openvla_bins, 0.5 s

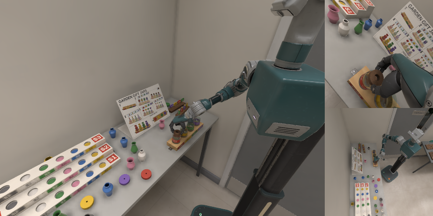R 98 155 1017, -3 85 52, -93 -22 30, 40, tips 15 19 124, 24 73 126, 7 74 125, -10 43 56, -22 42 51. Base. Camera 780, 3 -85 -53

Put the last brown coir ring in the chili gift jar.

127 136 133 125 126 132 66 128 128 128 128 128 128 128 128 128 128 128 128 128 128 128 128 128 128
